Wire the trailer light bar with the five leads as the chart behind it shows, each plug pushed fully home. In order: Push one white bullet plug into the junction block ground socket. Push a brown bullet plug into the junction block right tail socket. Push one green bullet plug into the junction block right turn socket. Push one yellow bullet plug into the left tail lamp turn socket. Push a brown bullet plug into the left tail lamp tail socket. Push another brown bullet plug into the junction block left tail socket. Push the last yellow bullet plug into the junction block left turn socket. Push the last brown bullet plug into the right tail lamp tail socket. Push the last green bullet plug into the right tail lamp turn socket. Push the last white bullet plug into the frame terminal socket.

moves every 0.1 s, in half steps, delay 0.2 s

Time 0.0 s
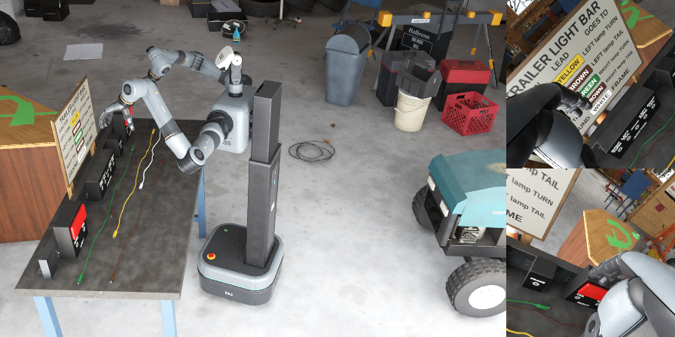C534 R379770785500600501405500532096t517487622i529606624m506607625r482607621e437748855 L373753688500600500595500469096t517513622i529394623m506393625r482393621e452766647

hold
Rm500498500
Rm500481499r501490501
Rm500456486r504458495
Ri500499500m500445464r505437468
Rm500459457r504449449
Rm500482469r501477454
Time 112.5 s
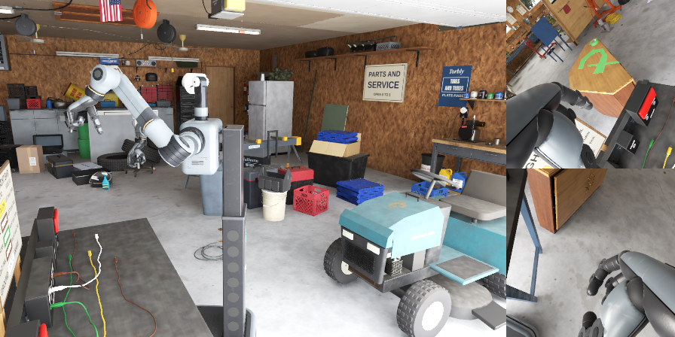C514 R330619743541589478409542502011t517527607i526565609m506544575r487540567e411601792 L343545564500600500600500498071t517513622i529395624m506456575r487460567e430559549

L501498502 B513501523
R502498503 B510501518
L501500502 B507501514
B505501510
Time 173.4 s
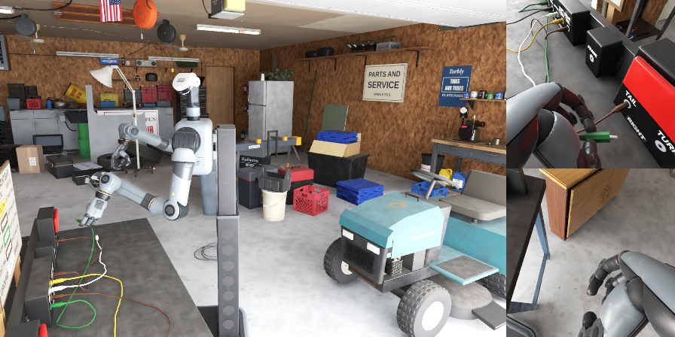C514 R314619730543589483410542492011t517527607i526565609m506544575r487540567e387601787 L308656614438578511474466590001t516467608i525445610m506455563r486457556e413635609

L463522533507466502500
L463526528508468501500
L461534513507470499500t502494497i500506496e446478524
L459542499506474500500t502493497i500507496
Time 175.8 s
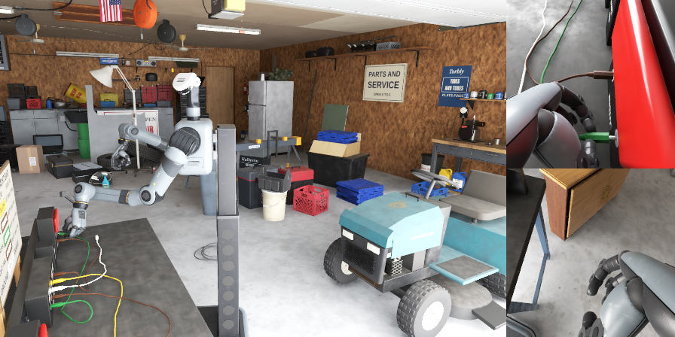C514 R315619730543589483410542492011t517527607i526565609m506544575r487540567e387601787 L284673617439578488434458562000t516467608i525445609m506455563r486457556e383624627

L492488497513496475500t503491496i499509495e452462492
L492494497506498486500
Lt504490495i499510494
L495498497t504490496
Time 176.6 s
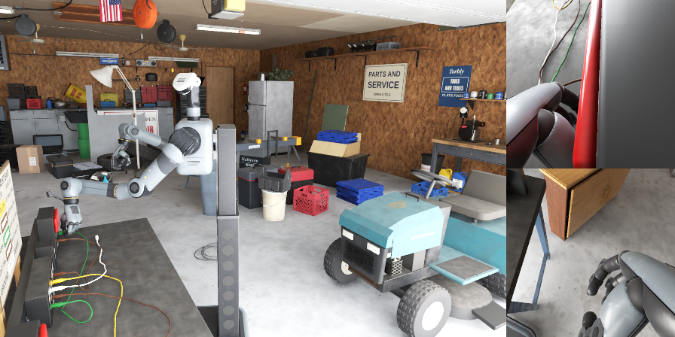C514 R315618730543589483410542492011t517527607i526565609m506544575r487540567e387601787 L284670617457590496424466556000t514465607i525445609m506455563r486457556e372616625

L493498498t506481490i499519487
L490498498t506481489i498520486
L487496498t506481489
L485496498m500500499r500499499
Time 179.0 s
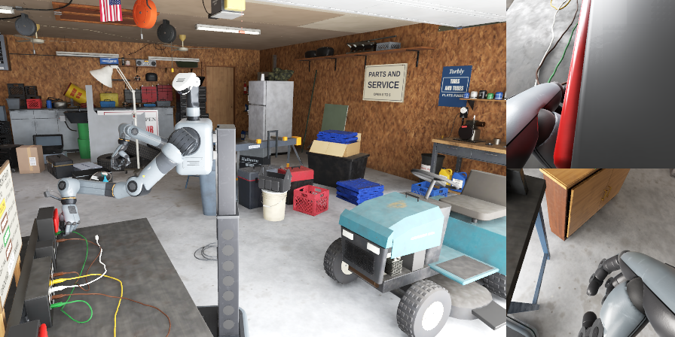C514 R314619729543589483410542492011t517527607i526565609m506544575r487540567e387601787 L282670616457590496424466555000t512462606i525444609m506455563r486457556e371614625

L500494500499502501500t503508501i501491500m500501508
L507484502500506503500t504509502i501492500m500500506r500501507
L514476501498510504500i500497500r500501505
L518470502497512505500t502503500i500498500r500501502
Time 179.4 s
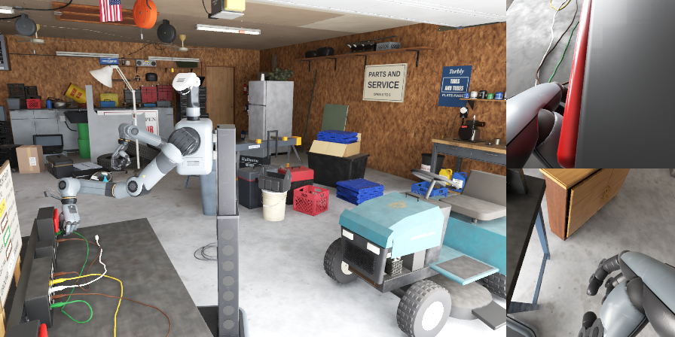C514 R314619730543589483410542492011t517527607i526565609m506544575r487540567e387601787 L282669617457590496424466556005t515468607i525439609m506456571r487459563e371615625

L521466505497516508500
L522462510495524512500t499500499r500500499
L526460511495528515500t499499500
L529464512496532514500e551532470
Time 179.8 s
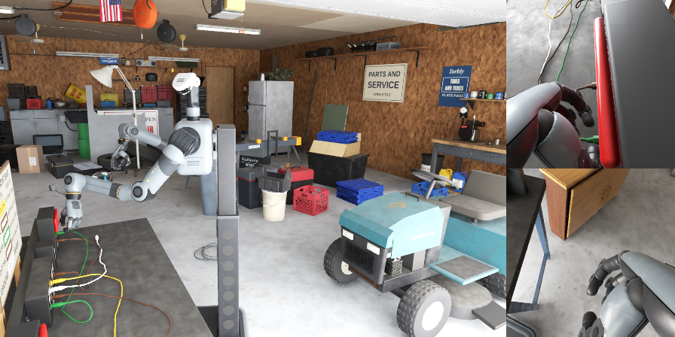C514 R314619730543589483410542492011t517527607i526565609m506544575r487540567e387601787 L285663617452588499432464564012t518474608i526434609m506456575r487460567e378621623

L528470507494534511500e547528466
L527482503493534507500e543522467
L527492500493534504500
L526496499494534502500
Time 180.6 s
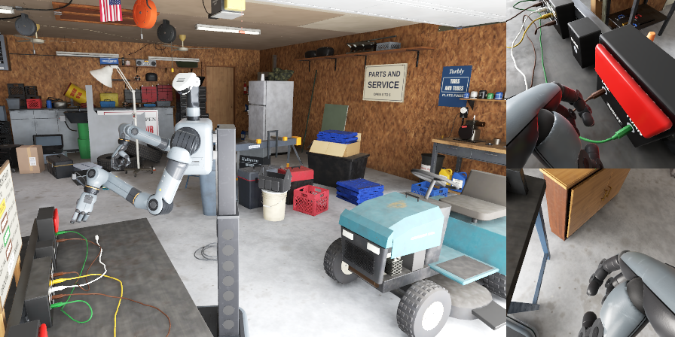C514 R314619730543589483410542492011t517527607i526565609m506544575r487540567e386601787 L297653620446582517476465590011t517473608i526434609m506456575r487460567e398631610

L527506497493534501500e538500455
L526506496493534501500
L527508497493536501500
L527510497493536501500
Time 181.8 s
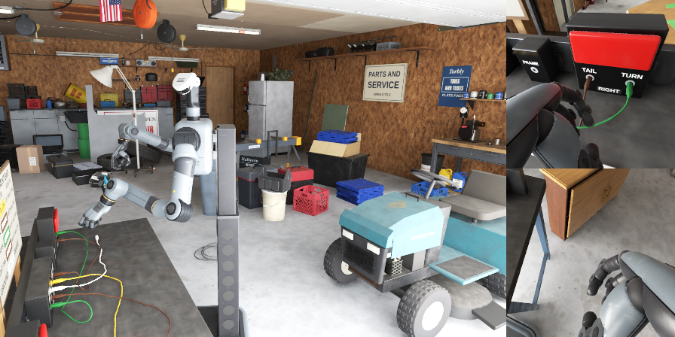C514 R314619730543589483410542492011t517527607i526565609m506544575r487540567e387601787 L315661619469587538551482584011t517473608i526434609m506456575r487460567e424627583

L506556510496526501500
L498560513496518501500
L494552514497512500500e491502502
L495530510
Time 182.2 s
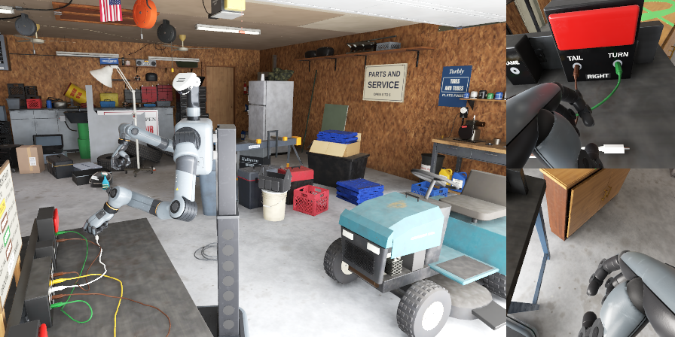C514 R315619730543589483410542492011t517527607i526565609m506544575r487540567e387601787 L320669620477589540569486571011t517473608i526434609m506456575r487460567e429624578

hold
hold
hold
L494506505501502501500
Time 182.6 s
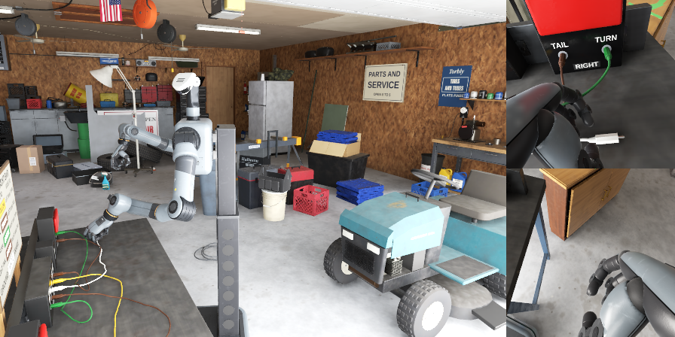C514 R314619730543589483410542492011t517527607i526565609m506544575r487540567e387601787 L319677622480589540573487567011t517473608i526434609m506456575r487460567e428624578

L489514512
L491518511
L494518505
L497514503
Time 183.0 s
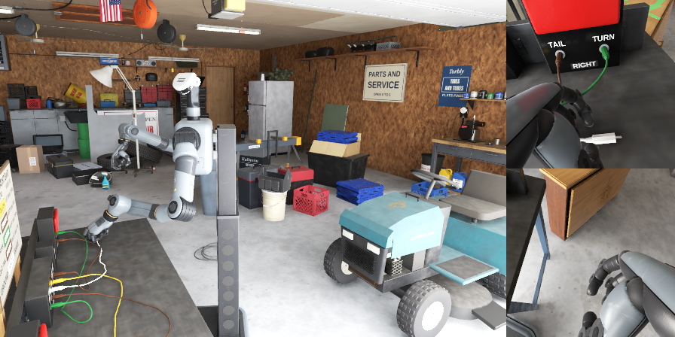C514 R315619730543589483410542492011t517527607i526565609m506544575r487540567e387601787 L318678623479589541574487566011t517473608i526434609m506456575r487460567e427625579

L500510500
L500506500
hold
Li500500501
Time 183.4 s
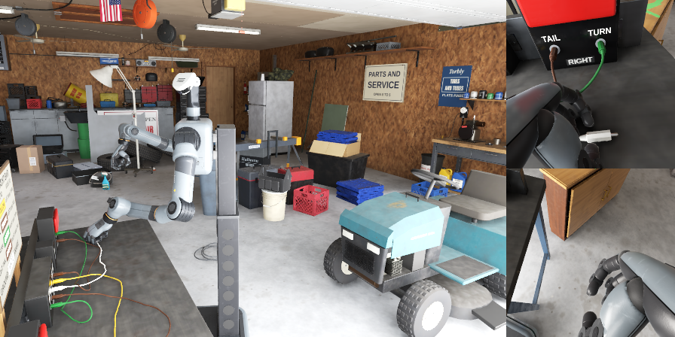C514 R315619730543589483410542492011t517527607i526565609m506544575r487540567e387601787 L317681624479589541574487566011t517473608i526434609m506456575r487460567e426626581

Lt500498500i500502501
Lt500496500i499504501
Lt500496500i499505500
Lt500497500i499505500
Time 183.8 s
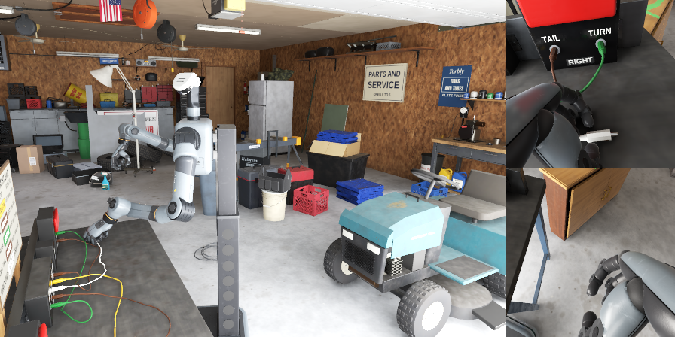C514 R315619730543589483410542492011t517527607i526565609m506544575r487540567e387601787 L317681624479589541574487566010t517472608i526435609m506456575r487460567e426626581

Lt500498500i499505500
Li499505500
Lt500498500i500505500
Lt500501500i500501500
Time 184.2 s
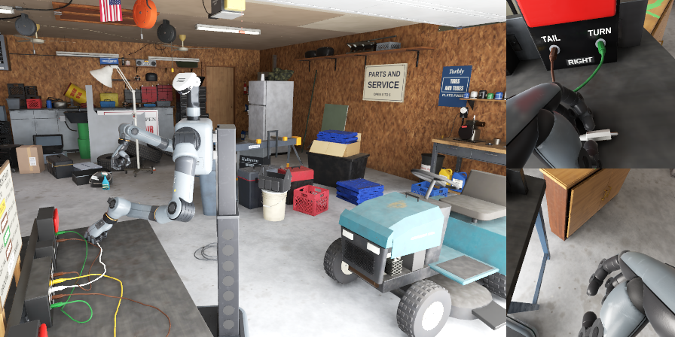C514 R315619730543589483410542492011t517527607i526565609m506544575r487540567e387601787 L317681624479589541574487566003t517468608i525441609m506456575r487460567e426626581

Lt501496499i500504498m500500499r500500499
Lt501492497i499508496m500500497r500500497
Lt501490496i499510495
Lt501490496m500500497r500500497
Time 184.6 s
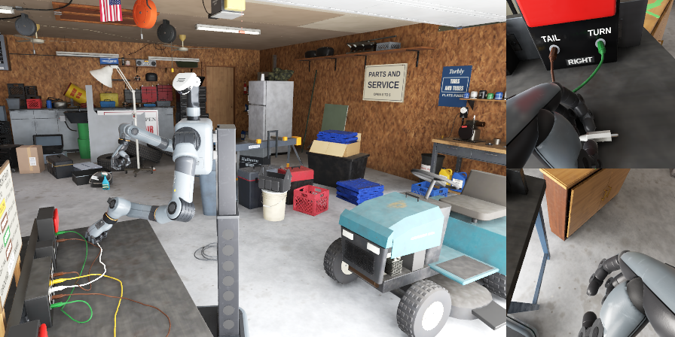C514 R315619730543589483410542492011t517527607i526565609m506544575r487540567e387601787 L317681624479589541574487566002t517468607i525444609m506456575r487460567e426626581

L501504499m500500497r500500497
Lm500500497r500500497
Li499509495m500500497r500500497
Lt501490496m500500497r500500497
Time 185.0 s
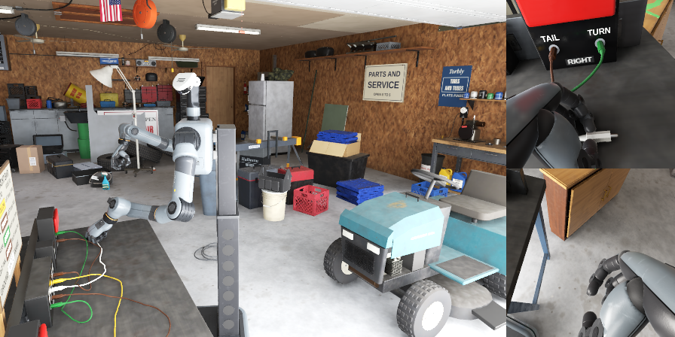C514 R315619730543589483410542492011t517527607i526565609m506544575r487540567e387601787 L317681624479589541574487566000t517467607i525445608m506456571r487460563e426626581

L501502499
L503492497t502490496m500500497r500499498
L503476495500498500500
L502454487501488501500t502492497i499507496m500500497r500499498
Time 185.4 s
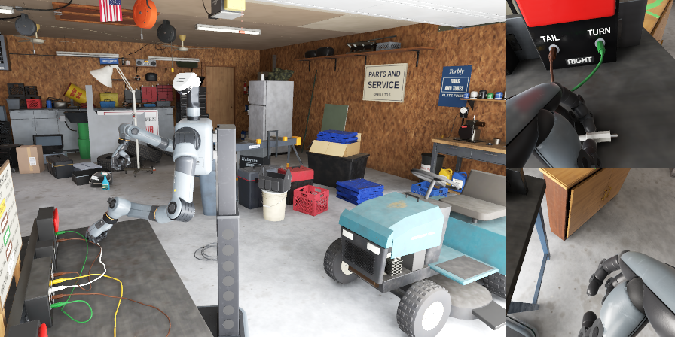C514 R315619730543589483410542492011t517527607i526565609m506544575r487540567e387601787 L317681625479589541574487566000t516467607i525445608m506456567r487460559e426626581

L504440478504476502500t502495498i500505498m500499498r500499498e510498496
L506434471507470502500r500499499
L506436465507466502500t502493498i500506497r500499499
L506448465507464502500t502492497i500507496
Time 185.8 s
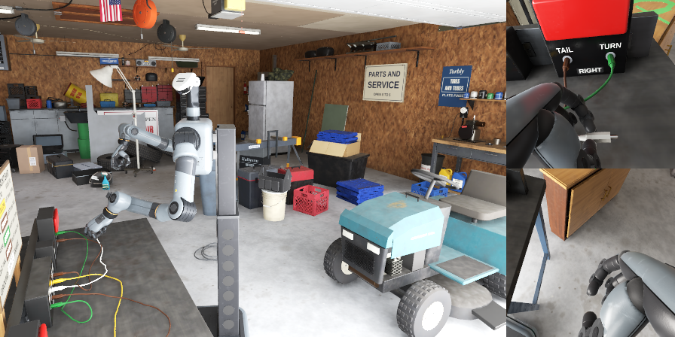C514 R314619730543589483410542492011t517527607i526565609m506544575r487540567e387601787 L317672621475588540567486573000t516467607i525445609m506456564r487458557e428626580

L506464465508464501500t502491496i499508495
L505474463507464502500t502490496i499509495
L506478462507462502500t502489495i499510494e507508517
L508480464507462502500e505508517
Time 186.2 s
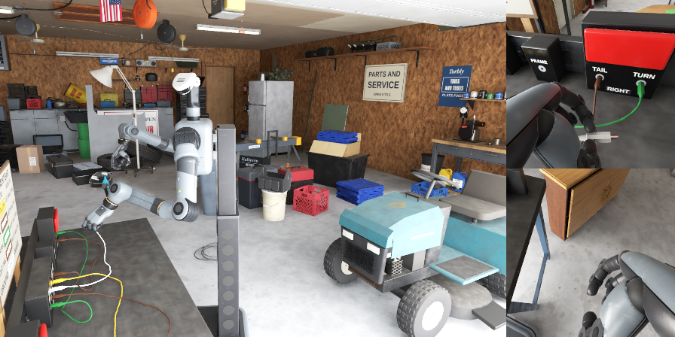C514 R314619730543589483410542492011t517527607i526565609m506544575r487540567e386601787 L319661614463585537546482587000t516467608i525445609m506455564r486457556e431627583

L506482462507464502500t503490496i500509495e503510519
L505484461507464502500t503490495i499510494e500512521
L505488461507464502500t503493497i500507496e500512521
L507494459507464502500t503495498i500505498e499510523
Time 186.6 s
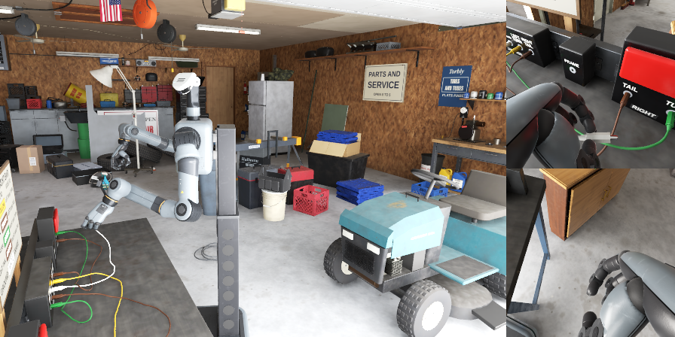C514 R314619730543589483410542492011t517527607i526565609m506544575r487540567e387601787 L320656605452582530521477595000t515467608i525445609m506455564r486457556e432629587

L507498456507464502500e497510521
L507502456507464502500t502495498e496508520
L507508454507462502500e493508519
L507512451507462502500
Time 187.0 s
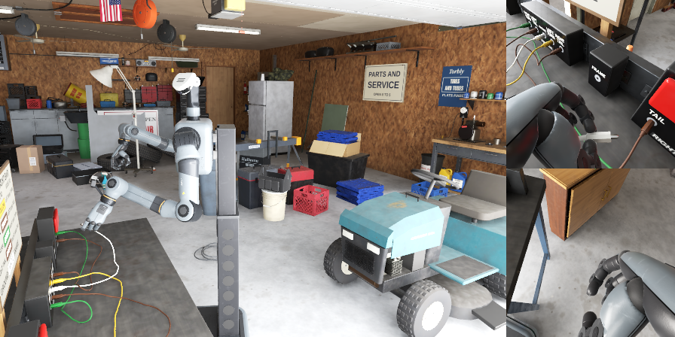C514 R314619730543589483410542492011t517527607i526565609m506544575r487540567e387601787 L321654596443580521495472596000t517467608i525445609m506455564r486457556e432631592

L506516449507464502500
L506518449508464503500
L506522449508464503500
L503524449507464502500e484504512
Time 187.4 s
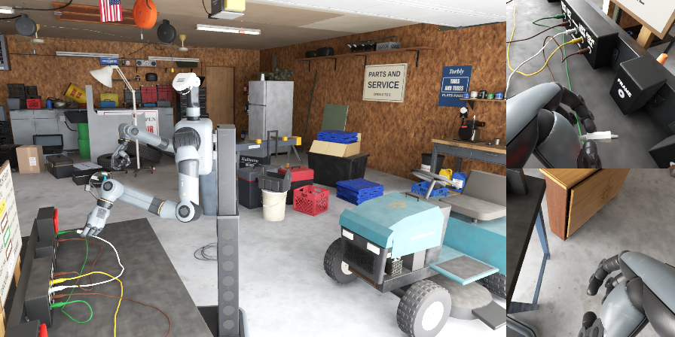C514 R314619730543589483410542492011t517527607i526565609m506544575r487540567e387601787 L322657584438578509469466589001t517467608i525445610m506455564r486457556e431633596

L500526449507464502500e477504507
L488536457506468500500e468504509
L474544467506474500500e458502510
L466546477504480502500i499505497e457500509
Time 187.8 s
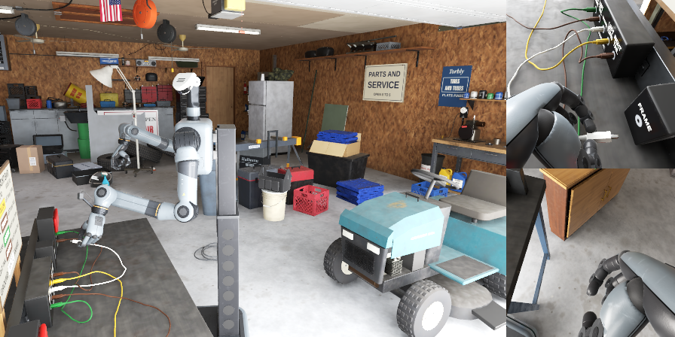C514 R315619730543589483410542492011t517527607i526565609m506544575r487540567e387601787 L323662573435576496448460575001t517467608i525445610m506455564r486457556e427634599

L470540484501484501500t501493497i499506496e461498505
L484522491t501492496i499507495
L496506498500498500500t502490496i499509495
L500500500t502492497i499508496
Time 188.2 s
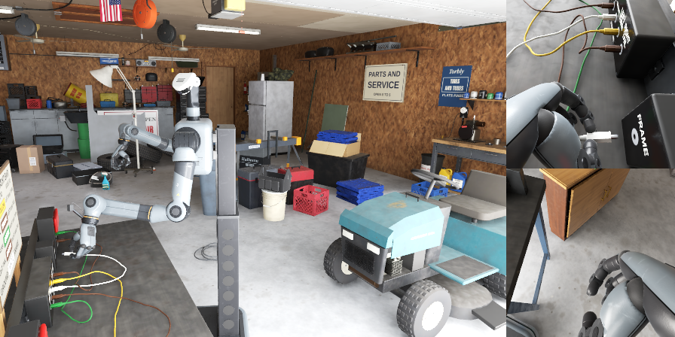C514 R314619730543589483410542492011t517527607i526565609m506544575r487540567e387601787 L317672567436576488436457564000t516467608i525445609m506455564r486457556e418634601

Lt502494498i499505497
hold
L492500494
L485498489
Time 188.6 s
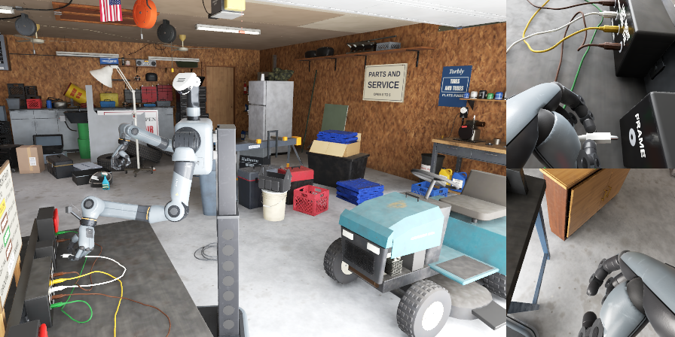C514 R315619730543589483410542492011t517527607i526565609m506544575r487540567e387601787 L316672566436576487436457563000t516467608i525445609m506455564r486457556e417634601

L484498491
L486500494
L490500495501500499500
L493498495502500496500
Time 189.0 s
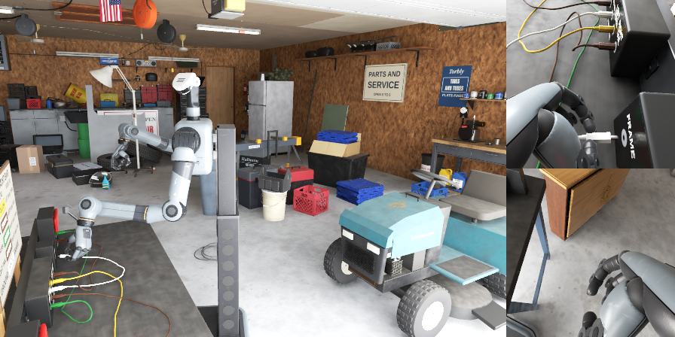C514 R314619730543589483410542492011t517527607i526565609m506544575r487540567e387601787 L313672565436576487436457563000t516467608i525445609m506455564r486457556e415634600

L495490497505500488500
L495486497511502479500i499506497
L493486495514502474500t502493497i499507496
L492488497513502472500t503492497i500508496
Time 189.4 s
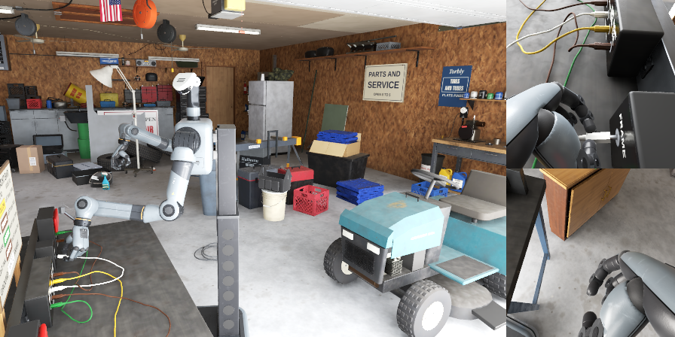C514 R315619730543589483410542492011t517527607i526565609m506544575r487540567e387601787 L312672564440579489434459563000t516467608i525445609m506455564r486457556e411633600

L492492497510502481500t503491496i499509495
Lt503490496i499510495
Lt504489496i499511494
Lt504489495
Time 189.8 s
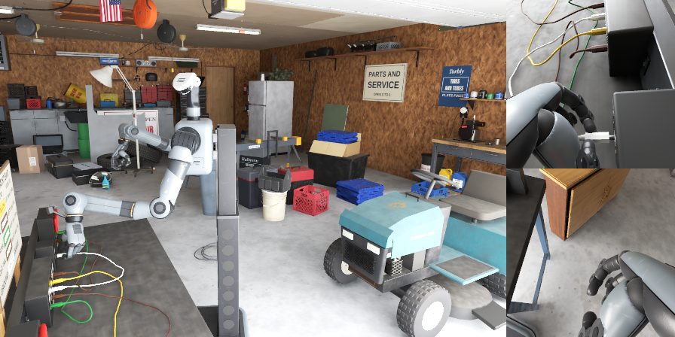C514 R315619730543589483410542492011t517527607i526565609m506544575r487540567e387601787 L312670564455589497428465560000t515466607i525445609m506455564r486457556e402630599

Li499511493
hold
Lt505487494i499513492r500500501
L494500500t506481490i499518487
L492500499t506480489i499520486
Lt506479488i498520485
L490498501
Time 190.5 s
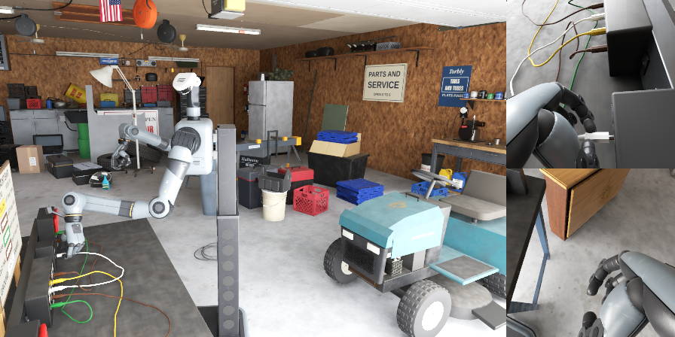C514 R315618730543589483410542492011t517527607i526565609m506544575r487540567e387601787 L312670564455589498428465560000t515465608i525445610m506455564r486457557e401630599

L489498502t507480489
L486496502
L482496500
L479498497
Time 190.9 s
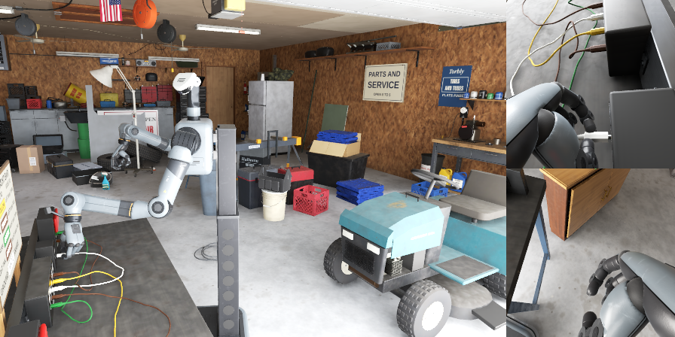C514 R315618730543589483410542492011t517527607i526565609m506544575r487540567e387601787 L311670564456590497427466559000t514464607i525445610m506455564r486457557e400630599

L477498499
L476496497
L477494499
hold
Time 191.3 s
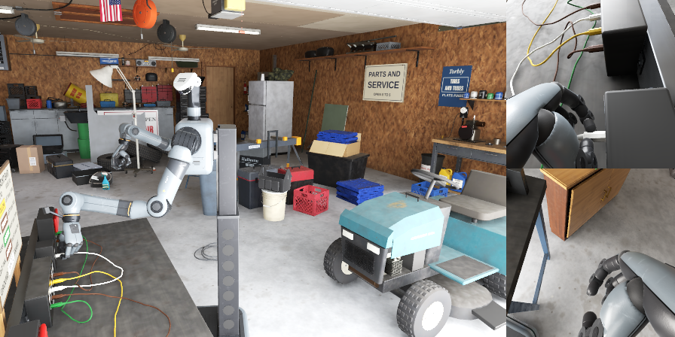C514 R315618729542589483409542492011t517527607i526565609m506544575r487540567e386601787 L310670563456590497427466559000t513464607i525444610m506455564r486457557e399629599

R497502503 L480498502
L479502500
L480500499
L482498500
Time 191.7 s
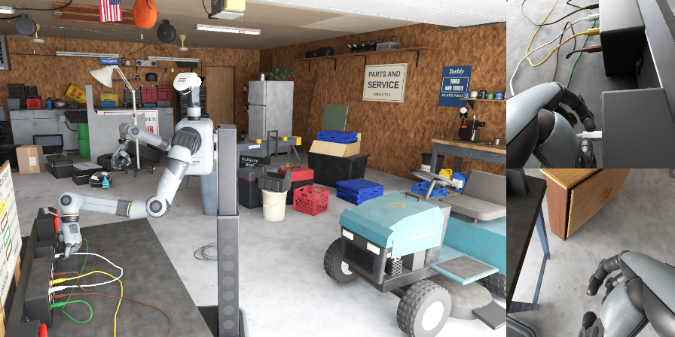C514 R315618730542589483409542492011t517527607i526565609m506544575r487540567e387601787 L309670563456590497427466559000t513463607i525444610m506455564r486457557e398629599

hold
L482498500
R493502498 L483498499
hold
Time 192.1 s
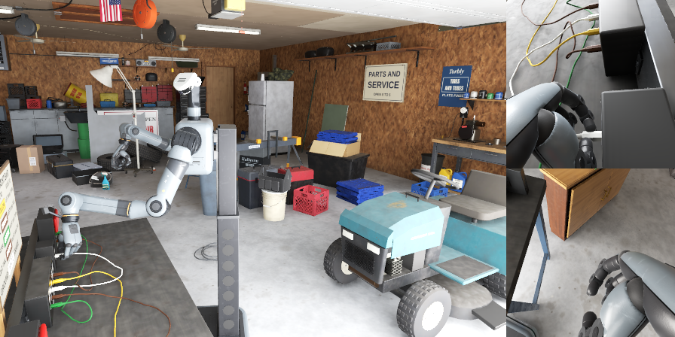C514 R315618730542589483409542492011t517527607i526565609m506544575r487540567e387601787 L309670563456590497427466559000t513463607i525444610m506455564r486457557e398629599

hold
L487498501
L493498501
L497498503
L501498504t506486492i499517489
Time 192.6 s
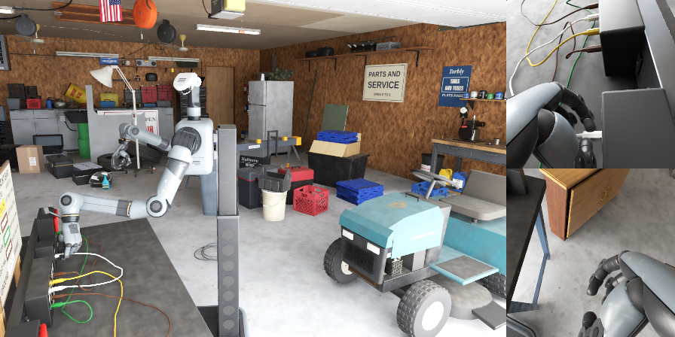C514 R315618730542589483409542492011t517527607i526565609m506544575r487540567e387601787 L309670563455590497427466559000t513463607i525444610m506455564r486457557e398629599

L503498503t502495498i500506497
R500500500 L500498500t499500500i500499500
L500498500t499501500
L501496499t500502500i500498500
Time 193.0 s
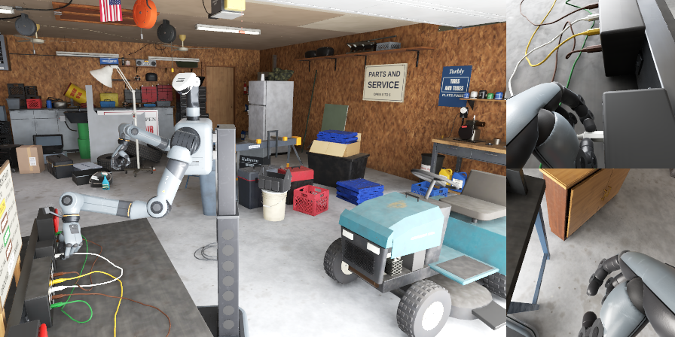C514 R314619730543589483410542492011t517527607i526565609m506544575r487540567e387601787 L310670563455589498428465560000t513464607i525444610m506455564r486457557e400629599

L508486500498504504500t500503499i500498499e516504488
L514474504497510505500t500502499
L520468504498514507500t502507500i501493499m500501504r500501503
L522464507497518508500t503506501m500500506r500501505
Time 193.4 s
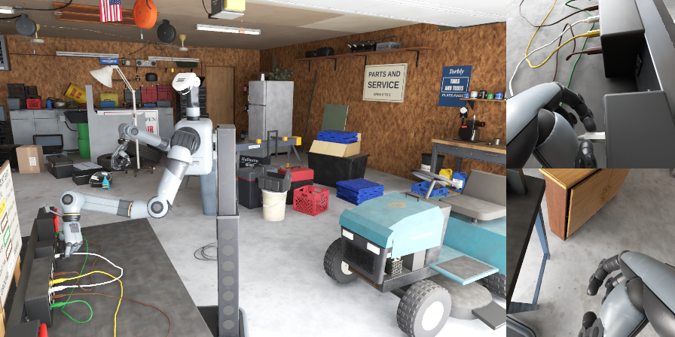C514 R314619730543589483410542492011t517527607i526565609m506544575r487540567e386601787 L310668563454589498429465561001t512466607i525441610m506455564r486457557e401630598

L525458510495524512500t504505501m500500506r500501505
R501500501 L529452512495528515500m500500506r500501505
L548442497496524514500m500500505r500501505
L565434480495514510500m500500504e572500482
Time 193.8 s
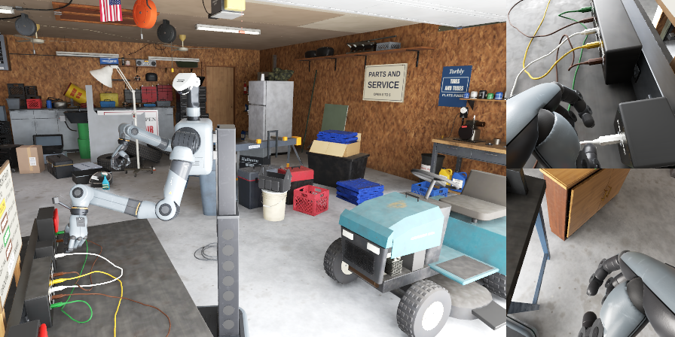C514 R314619729543589483410542492011t517527607i526565609m506544575r487540567e386601787 L315660565448585502441462571010t515472608i526435609m506456569r487459561e411632596

L573436465e561494481
L576444456499494499500e546494486
L577450451500488497500t501500500e539494490
L577454451499488496500e537494491
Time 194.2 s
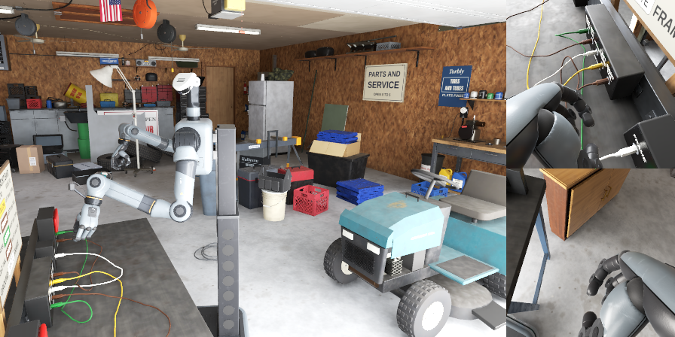C514 R315618730543589483410542492011t517527607i526565609m506544575r487540567e386601787 L328646561442581506452461579011t517473608i526434609m506456574r487460566e425632592

L574460451497490497500e536494492
L571466453497490497500e534494494
L572472455499488496500e533494495
L569476455499488496500e533492498
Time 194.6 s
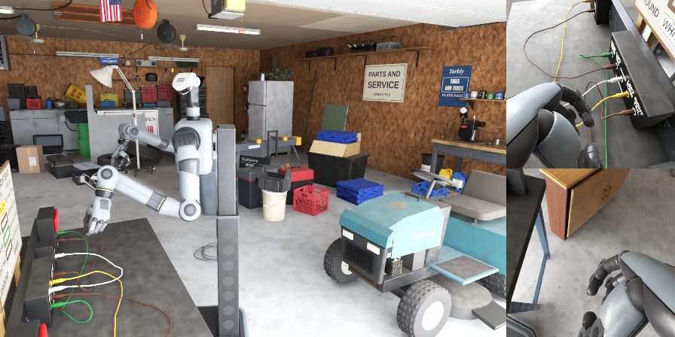C514 R314619730543589483410542492011t517527607i526565609m506544575r487540567e387601787 L345636551443582500446462575011t517473608i526434609m506456575r487460566e434631591

L559480461499490496500e530492498
L547484469499494499500e524494500
L528490483499496499500
hold
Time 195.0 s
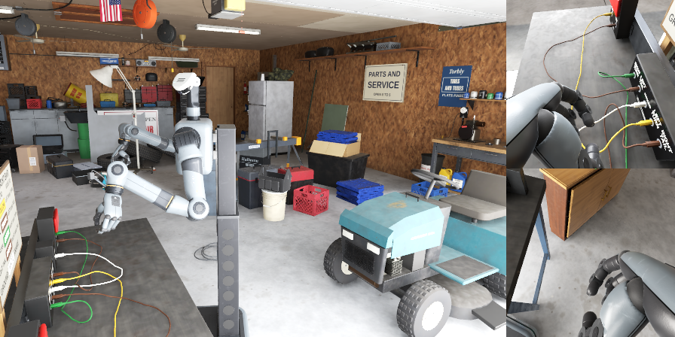C514 R314618730543589483410542492011t517527607i526565609m506544575r487540567e387601787 L360630541446584495439464571011t518473608i526434609m506456575r487460566e441629590

hold
hold
hold
hold
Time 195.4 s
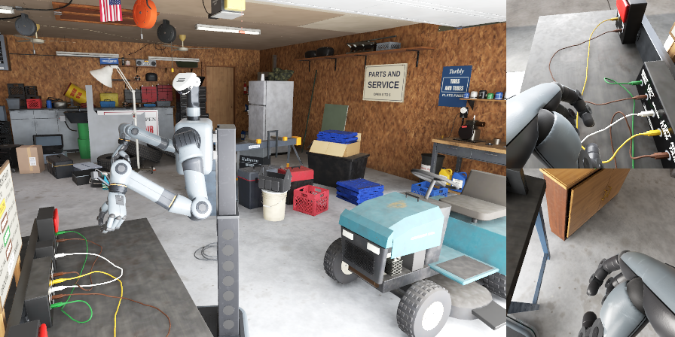C514 R314619730543589483410542492011t517527607i526565609m506544575r487540567e387601787 L363629539446584494437465570011t518473608i526434609m506456575r487460566e443629590

hold
hold
hold
hold
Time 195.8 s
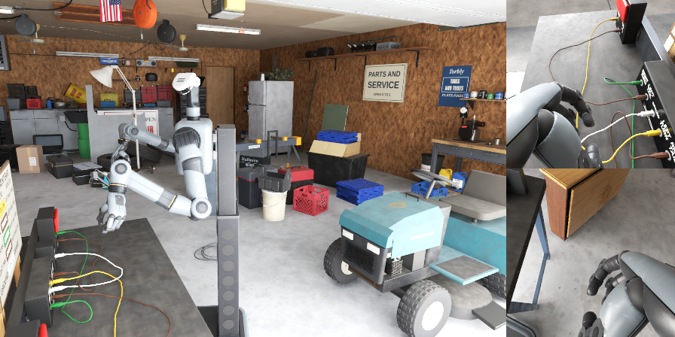C514 R315619730543589483410542492011t517527607i526565609m506544575r487540567e387601787 L363629539446584494437465570011t518473608i526434609m506456575r487460566e443629590

hold
hold
hold
hold
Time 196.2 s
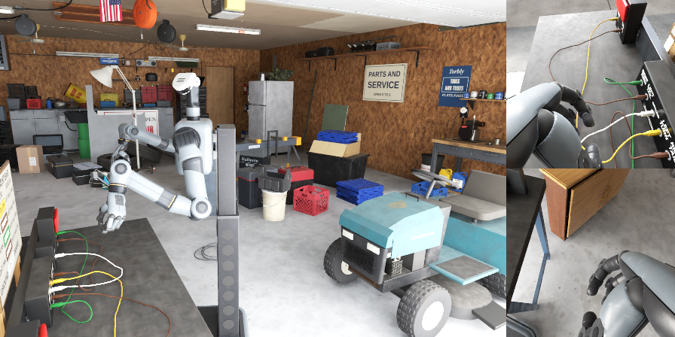C514 R314619730543589483410542492011t517527607i526565609m506544575r487540567e387601787 L363629539446584494437465570011t518473608i526434609m506456575r487460566e443629590

done
